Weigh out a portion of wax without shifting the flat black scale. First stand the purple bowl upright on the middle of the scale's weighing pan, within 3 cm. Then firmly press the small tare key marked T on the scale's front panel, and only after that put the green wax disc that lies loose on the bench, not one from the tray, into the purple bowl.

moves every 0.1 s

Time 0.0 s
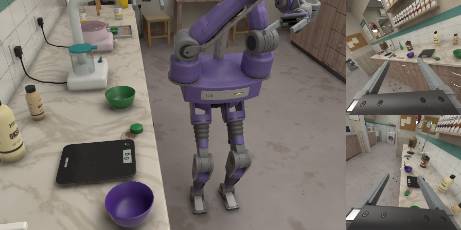C533 R479563508511529405401496487080e575560571 L582577489434507425429527565080e583546628

hold
R498506501
R496515502
R492527504
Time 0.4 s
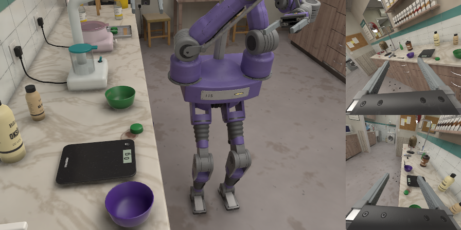C533 R478568508511529405401496487080e574560571 L582577489434507425429527565080e583546628

R488539506501500501500
R486547507502501501500
R485550507
R485550508
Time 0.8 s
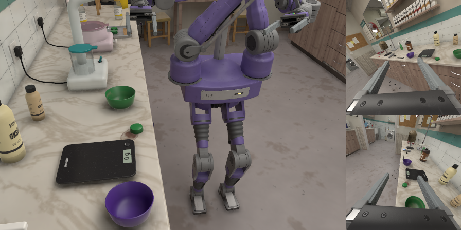C533 R471589511510530405401495488080e569555570 L582577489434507425429527565080e583546628

R484551508502500500500
R484551507503500501500
R485551507
R488548497503501501500
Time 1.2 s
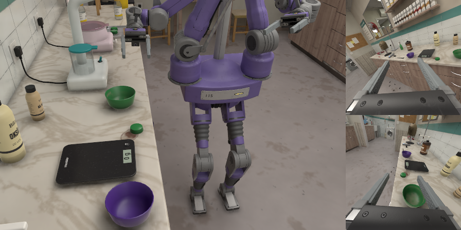C533 R465611514510532406401494488080e548543568 L582577489434507425429527565080e583546628

R492542481504502501500
R499529466505501502500
R505514456505501502500
R509505450505502502500
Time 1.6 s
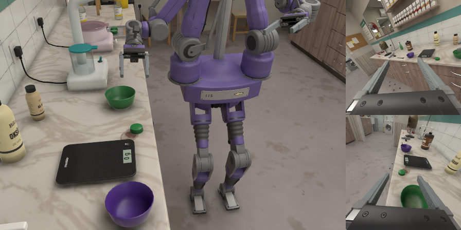C533 R465622497508538408401493489080e534538573 L582577489434507425429527565080e584546628

R510503449505502502500
R509502449505502502500
R508502449505502502500
R509501448504501502500
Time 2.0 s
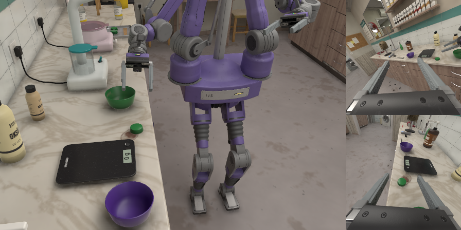C533 R469623474504545411401491491080e531537579 L582577489434507425429527565080e584546628

R509501448504501502500
R509501448504502502500
R509501448504502502462
R509501448504501502500
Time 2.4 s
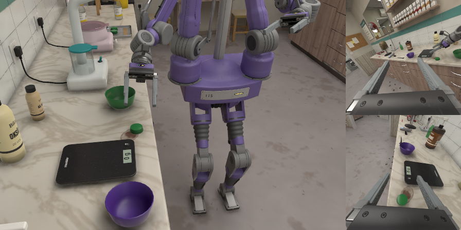C533 R473625451501551414401488492070e521536574 L582577489434507425429527565080e583546628

R509501448504501502500
R508501448504502502500
R509501449504501502500
R509502449504501502500
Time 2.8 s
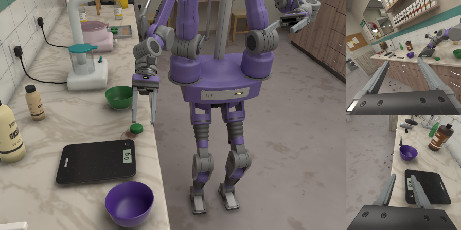C533 R478626428498556417401485493042e514537561 L582577489434507425429527565080e583546628

R509502449504501502500
R509502449504501502500
R508502449504502502500
R508502449504502501500
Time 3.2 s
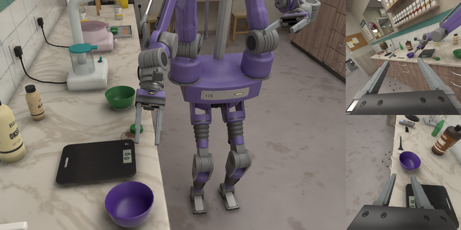C533 R482627405494561421402483494042e510542545 L582577489434507425429527565080e583546628

R509502449504501501500
R508502453504501502500
R507502459503501502500
R506501470502501501500
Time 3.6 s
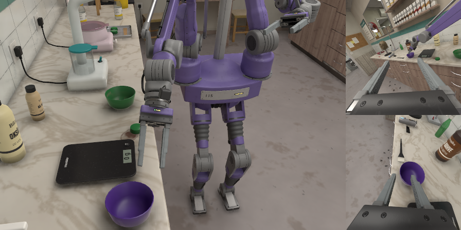C533 R485628385491566425402481494042e509551529 L582577489434507425429527565080e583546628

R503501482
R502500491500500501500
hold
hold
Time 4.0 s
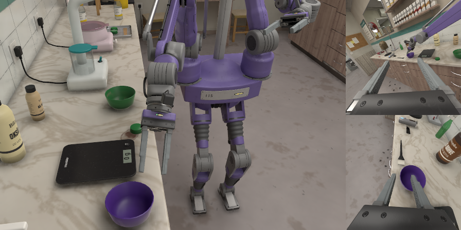C533 R486628382491566426402480495042e509554525 L582577489434507425429527565080e583546628

hold
hold
R499506497
R499514492
R498521488
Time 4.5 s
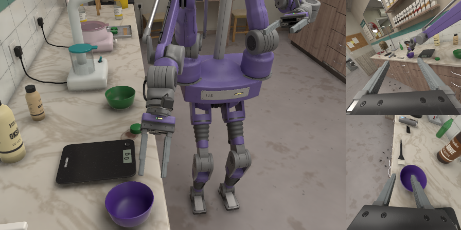C533 R486631380491566426402480495042e509556523 L582577489434507425429527565080e583546628

R498526486
R499524487
R499518490
R499515492
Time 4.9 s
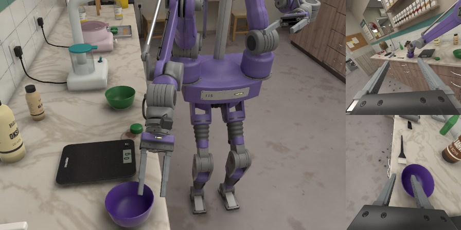C533 R485641375491566426402480495042e507563516 L582577489434507425429527565080e583546628

R499513493
R499509495
R499506497
hold
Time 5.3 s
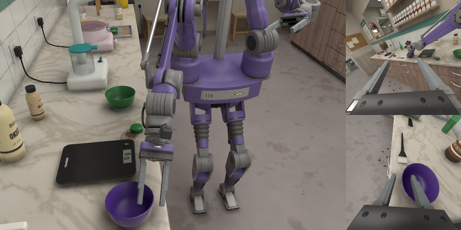C533 R485645372491566426402480495042e507566513 L582577489434507425429527565080e583546628

hold
R500500500500500500460
R500500500500500500460
R500500500500500500460
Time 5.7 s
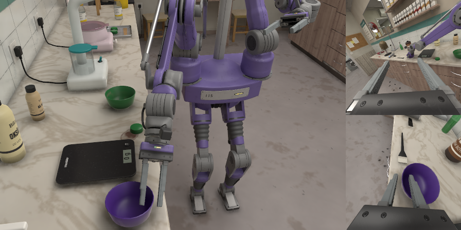C533 R485645372491566426402480495024e507566513 L582577489434507425429527565080e583546628

R500500500500500500469
hold
hold
R500499500
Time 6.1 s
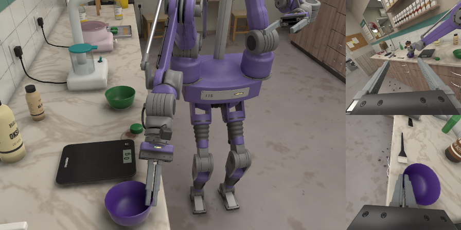C533 R485645372491566426402480495003e507566513 L582577489434507425429527565080e583546628

R500492501
R499484502
R498480504
R497479504
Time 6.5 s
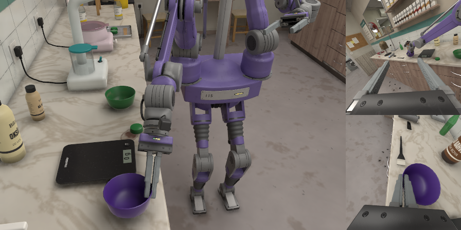C533 R484638373491566426402480495003e507564516 L582577489434507425429527565080e584546628

R498484502
R499491501
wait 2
R500500500
hold
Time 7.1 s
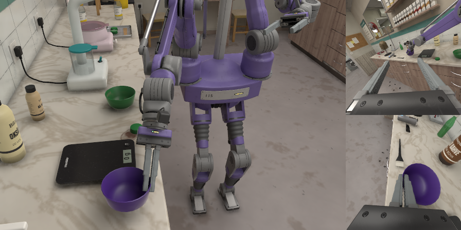C533 R484635374491566426402480495003e507562517 L582577489434507425429527565080e583546628

R499500501
R494500508500501500500
R488499517
R479499528500503500500
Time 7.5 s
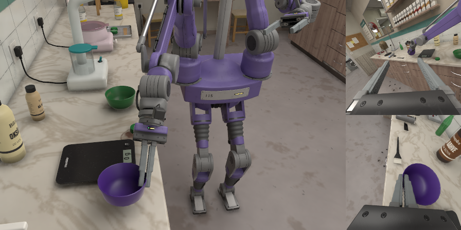C533 R480635379490566426402480496003e507559520 L582577489434507425429527565080e583546628

R472500537501504500500
R469499541501504500500
R468499542500505500500
R467500542500505500500
